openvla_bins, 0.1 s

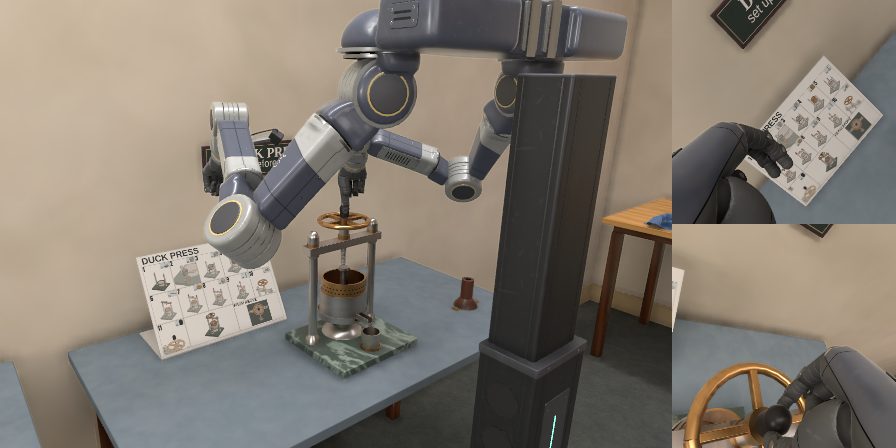R 24 -46 1377, -3 96 28, -5 -28 96, 10, tips 15 29 124, 15 65 125, 7 45 63, -10 43 56, -22 42 51. L -239 -37 1148, -2 96 29, 36 28 -89, 54, tips 15 -12 124, 24 -82 125, 6 -81 125, -10 -40 66, -21 -39 59. Base. Camera 740, 2 -96 -28

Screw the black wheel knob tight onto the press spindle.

128 128 128 128 129 129 0 128 128 128 128 128 128 128 128 128 128 128 128 128 128 128 128 128 128 128 128 128 144 128 128 128 128 128 128 128 128 128 128 128 128 128 128 128 128 128 128
